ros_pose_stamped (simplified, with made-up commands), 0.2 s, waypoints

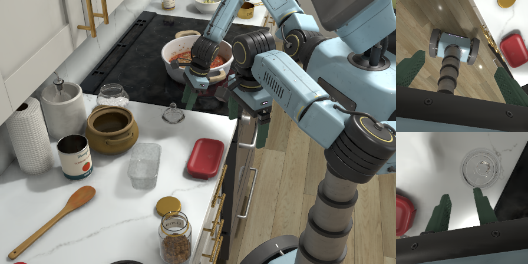R 276 -493 90, 31 -5 -95, -14 -99 1, 36. L 356 -13 344, 0 0 -100, 0 -100 0, 110. Camera 848 681 1007, -36 -69 -63, -89 46 0
right_pose: {position: {x: 0.2762, y: -0.4931, z: 0.0898}, orientation: {x: 0.984, y: -0.070, z: 0.160, w: 0.016}}
right_gripper: {position: 0.0363}
left_pose: {position: {x: 0.3564, y: -0.0135, z: 0.3435}, orientation: {x: 1.000, y: 0.000, z: 0.000, w: 0.000}}
left_gripper: {position: 0.1100}

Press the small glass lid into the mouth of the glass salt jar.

right_pose: {position: {x: 0.2899, y: -0.5275, z: 0.0986}, orientation: {x: 0.976, y: -0.119, z: 0.179, w: 0.026}}
right_gripper: {position: 0.0537}
left_pose: {position: {x: 0.3566, y: -0.0141, z: 0.3434}, orientation: {x: 1.000, y: 0.000, z: 0.000, w: 0.000}}
